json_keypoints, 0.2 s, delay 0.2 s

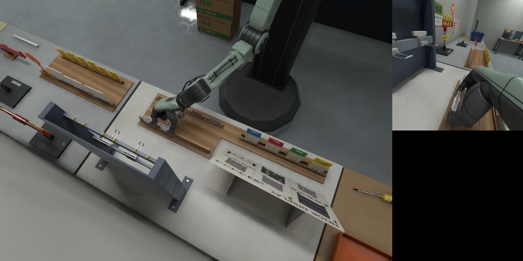R 722 -199 68, 44 1 -90, 6 -100 2, 34, tips 19 19 149, 19 92 150, 8 53 89, -13 49 80. Base. Camera 972 217 997, -30 -28 -91, -53 85 -8
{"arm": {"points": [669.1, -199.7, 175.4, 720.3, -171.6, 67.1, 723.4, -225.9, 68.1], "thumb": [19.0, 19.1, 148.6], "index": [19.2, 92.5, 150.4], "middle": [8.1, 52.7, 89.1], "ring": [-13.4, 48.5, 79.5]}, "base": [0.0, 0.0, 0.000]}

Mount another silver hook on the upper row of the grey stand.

{"arm": {"points": [668.9, -199.6, 184.2, 720.8, -180.0, 76.2, 723.0, -217.6, 76.9], "thumb": [21.1, 40.5, 144.5], "index": [22.4, 71.5, 146.1], "middle": [8.1, 52.0, 82.2], "ring": [-13.4, 48.6, 73.9]}, "base": [0.1, 0.0, 0.000]}
